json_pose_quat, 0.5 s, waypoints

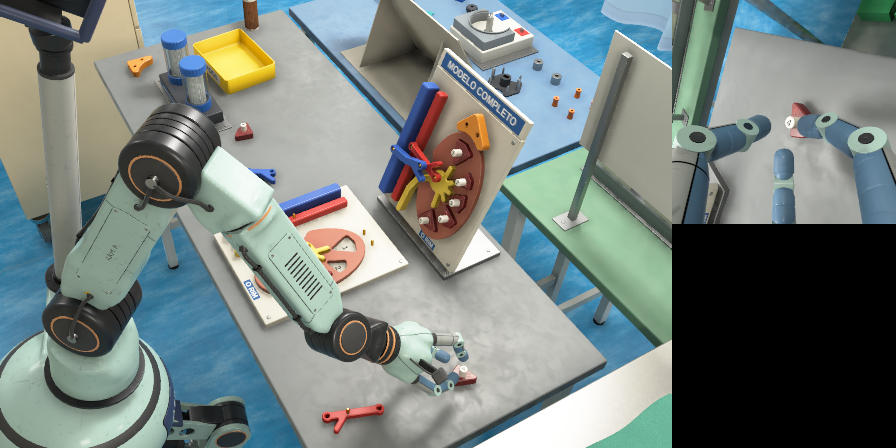R 517 -157 66, 77 4 -63, -63 -3 -78, 26, tips 0 -21 146, 18 11 147, -18 10 146. Base. Camera 194 -767 1104, 14 67 -73, 98 -20 0
{"arm": {"position": [0.517, -0.157, 0.066], "rotation": [0.313, -0.655, 0.622, -0.294], "gripper": 0.026, "thumb": [0.000, -0.021, 0.146], "index": [0.018, 0.011, 0.147], "middle": [-0.018, 0.010, 0.146]}, "base": [0.000, 0.000, 0.000]}

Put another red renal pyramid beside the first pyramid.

{"arm": {"position": [0.540, -0.155, 0.039], "rotation": [0.312, -0.655, 0.622, -0.295], "gripper": 0.027, "thumb": [0.000, -0.021, 0.145], "index": [0.018, 0.010, 0.146]}}
